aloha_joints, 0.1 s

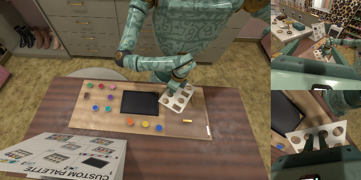R joints 62 22 -65 111 113 -140 71, 413 -69 870, 1 1 -100, -85 52 0, 19. L joints 22 63 20 140 -94 64 -23, 402 208 1197, 54 -81 -22, -83 -55 -2, 110. Torso joints 292. Base. Camera 782 -223 1484, -50 -6 -86, -9 100 -2
[0.388, 1.092, 0.351, 2.447, -1.637, 1.120, -0.397, 1.00, 1.075, 0.381, -1.133, 1.943, 1.969, -2.436, 1.244, 0.17, 0.292, 0.000, 0.000, 0.000]

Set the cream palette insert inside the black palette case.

[0.391, 1.094, 0.352, 2.447, -1.635, 1.121, -0.394, 1.00, 1.050, 0.445, -1.075, 1.956, 1.978, -2.455, 0.879, 0.00, 0.291, 0.000, 0.000, 0.000]
